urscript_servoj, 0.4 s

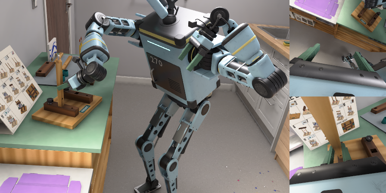R joints 130 -2 -127 74 -109 97 130, 625 -132 166, 45 -71 -53, -84 -54 1, 23. L joints 104 82 -23 135 119 -102 30, 309 321 385, 43 -26 -86, -51 -86 0, 110. Torso joints 428. Base. Camera 1147 1027 765, -60 -66 -45, -77 64 8
servoj([2.2678, -0.0317, -2.2113, 1.2906, -1.8954, 1.6880, 2.2690]) # right
rq_move(201) # right
servoj([1.8223, 1.4391, -0.3946, 2.3574, 2.0703, -1.7876, 0.5242]) # left
rq_move(0) # left
set_torso([0.428])
set_base([0.000, 0.000, 0.0000])

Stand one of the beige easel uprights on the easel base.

servoj([2.2662, -0.0317, -2.2125, 1.2927, -1.8962, 1.6873, 2.2729]) # right
rq_move(171) # right
servoj([1.8232, 1.4395, -0.3937, 2.3574, 2.0714, -1.7882, 0.5245]) # left
